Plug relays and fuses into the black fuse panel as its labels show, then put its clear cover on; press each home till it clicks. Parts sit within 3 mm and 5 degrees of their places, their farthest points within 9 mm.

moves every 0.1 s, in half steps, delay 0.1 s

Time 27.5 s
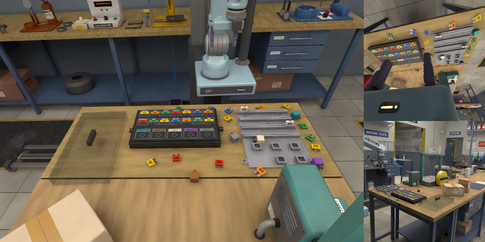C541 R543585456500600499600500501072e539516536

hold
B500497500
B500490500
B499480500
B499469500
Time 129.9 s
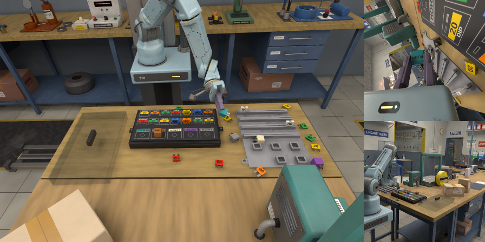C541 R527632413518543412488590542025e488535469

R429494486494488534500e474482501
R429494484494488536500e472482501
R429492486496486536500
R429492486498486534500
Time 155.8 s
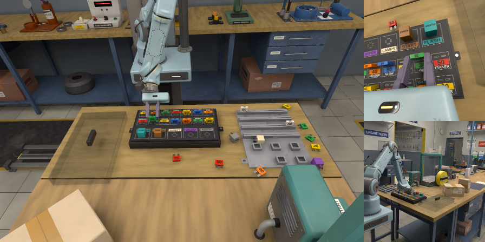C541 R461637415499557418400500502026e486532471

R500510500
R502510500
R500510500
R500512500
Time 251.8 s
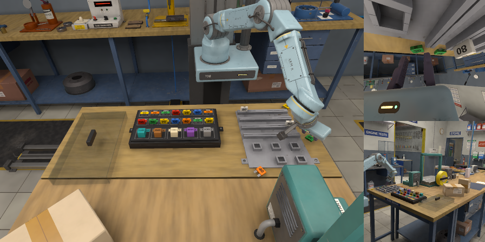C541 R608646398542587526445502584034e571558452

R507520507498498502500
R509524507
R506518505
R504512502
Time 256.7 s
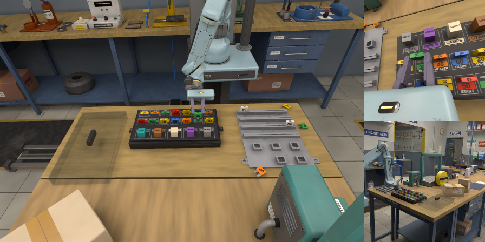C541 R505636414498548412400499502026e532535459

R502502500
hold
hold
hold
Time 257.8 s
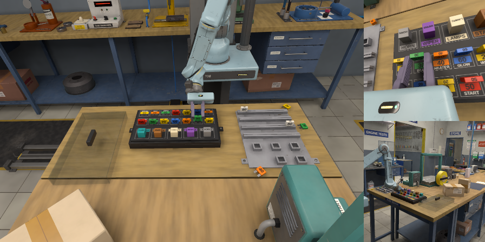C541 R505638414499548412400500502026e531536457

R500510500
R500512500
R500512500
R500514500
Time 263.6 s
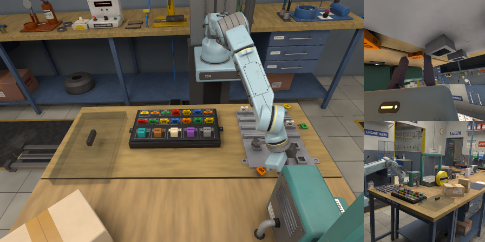C541 R579651359539587471559500580034e538567443

hold
R500500500500500500482
hold
hold
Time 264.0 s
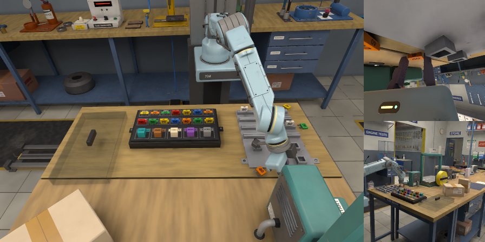C541 R579651360539587470559500580027e538567443

hold
hold
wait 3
R500478500
R498456500498498500500
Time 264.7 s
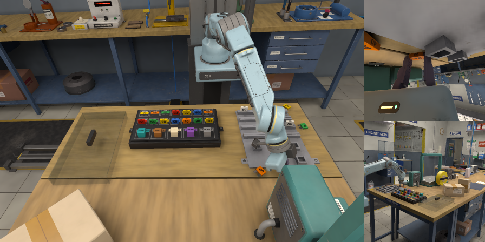C541 R579651360539587471559500580026e538566443

R487456507491490505500
R476468514485482510500
R459476524480478514500
R444480532478478516500
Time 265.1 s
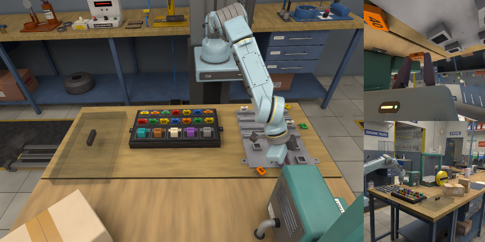C541 R575642362538587467552510585026e534556446

R436482537478476518500
R435482539480474518500
R436484537480474520500
R436484535480476520500
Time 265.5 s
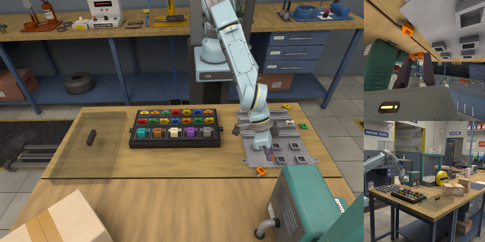C541 R562638370533585459532531589026e522545453

R436484537480476520500
R438484538480476520500
R438486536482476520500
R436486535482478520500
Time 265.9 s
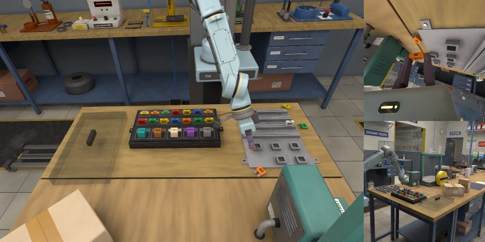C541 R548635378527583451509548587026e513537460

R436486537482478522500
R438486538482476522500
R438486536482478522500
R436486535483478524500
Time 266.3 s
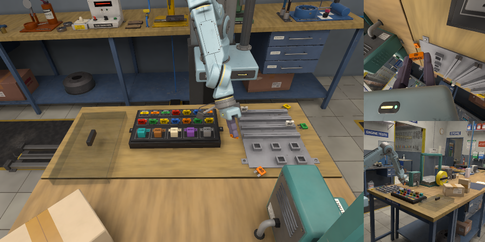C541 R533632386523579444485560579026e505531468

R438486538483478524500
R436490537483478524500
R436494535483480524500
R438496536483480526500e483484526
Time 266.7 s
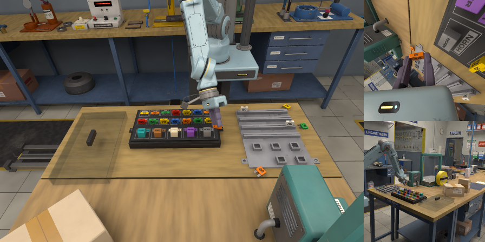C541 R519629394518575437461565566026e501525475

R436498537485480529500
R434500537485480529500
R438500536485480527500
R436500537485480527500
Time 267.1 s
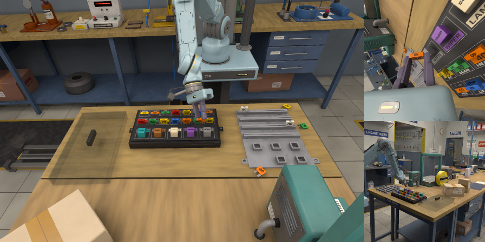C541 R505629402513570430438561550026e498523480

R436500537485482529500
R436500535487482531500
R436500535487482531500
R434502537487482529500
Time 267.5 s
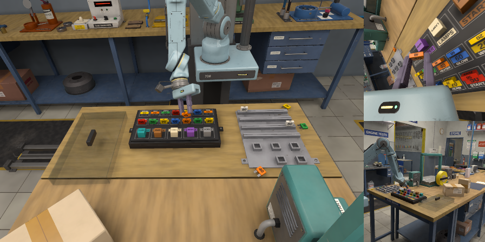C541 R491629410508565424420549534026e495522483

R436504537487484529500
R438504536487484531500e471510511
R438508536486484533500e465516508
R436516537489486531500e463522504
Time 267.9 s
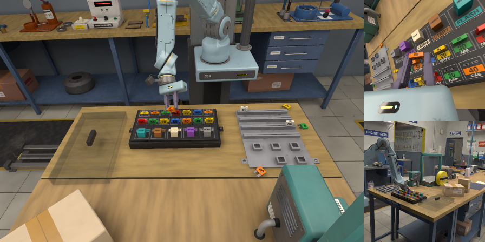C541 R477629419503558418407531518026e489525485

R438520536489486531500e461528504
R438520536488486533500
R451522527489488531500
R470524517491490525500
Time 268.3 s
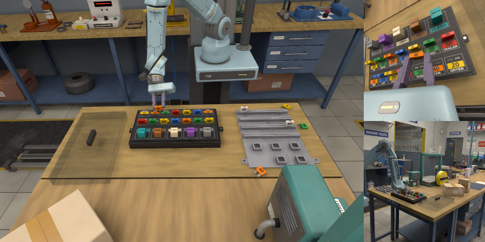C541 R463634427499551414401509506026e481531486

R485518508494494515500
R496508504
hold
hold
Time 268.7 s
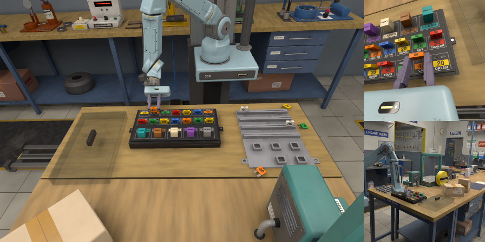C541 R460637428498547412400499502026e478534485

hold
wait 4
R500502500
R498504500
R498506500
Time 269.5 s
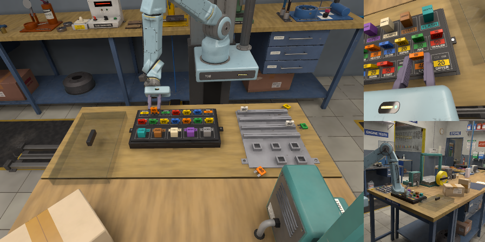C541 R460637428498547412400499502026e478534484

R500508500
R500508500
R500510500
R500510500502500500500
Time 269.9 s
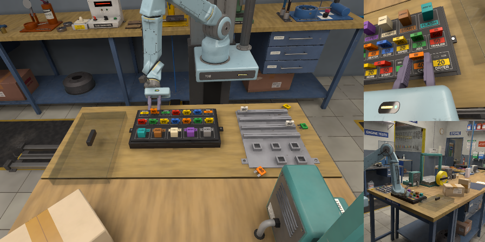C541 R460639428498547412400499502026e477536484

R500512498
R500514498
R500516498
R500518498
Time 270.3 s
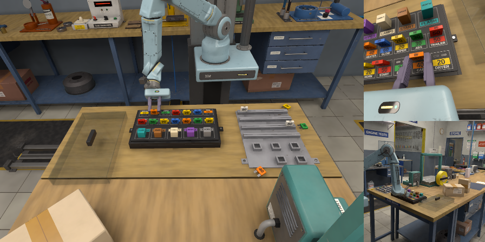C541 R460640428498547412400500502026e477537483

R500520498
R500520498
hold
hold
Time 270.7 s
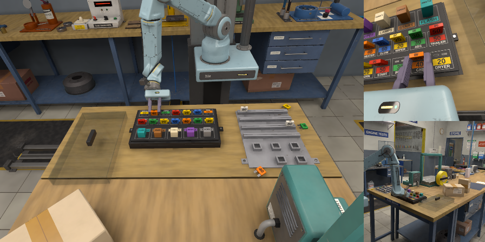C541 R460641428498547412400500502026e476538483

R500508498
R500504498502500500510
R498504498502500500503
hold
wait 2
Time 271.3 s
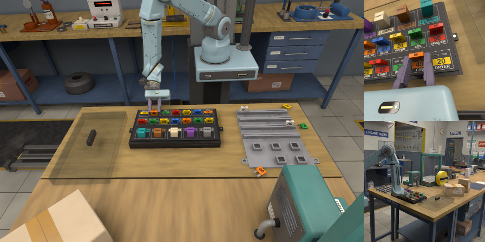C541 R460642428498548412400500502029e476538483

R500498500
hold
hold
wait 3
R500488500
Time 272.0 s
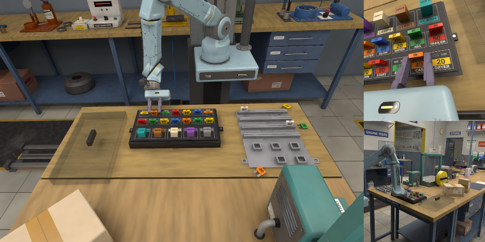C541 R460641428498548412400500502029e476538483

R500474500
R500464500
R500464500501504494505
R500476500500522460500
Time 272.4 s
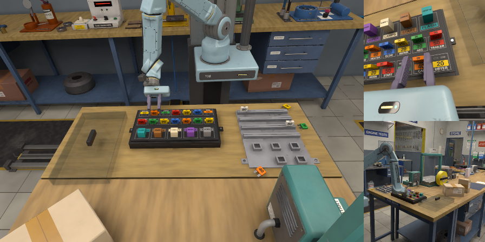C541 R460635428498548412400500502029e479534484

R500492502498542423500
R498500502498552409500e459502546
R500500500498554405500
R502500500498552405500
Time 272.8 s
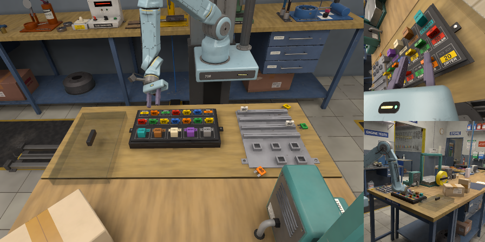C541 R460633428497548412427559535034e473531495

R502500500498552407500
R500500500498552407500
R502500500497550411500e459516550
R510496499501540436500
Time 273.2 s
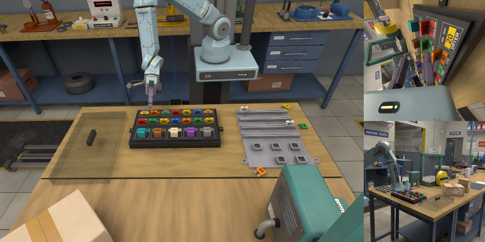C541 R460633428497548413499587548034e464534504

R524490497506528460500
R551490495511522471500
R569496497511522473500
R581496498511524475500
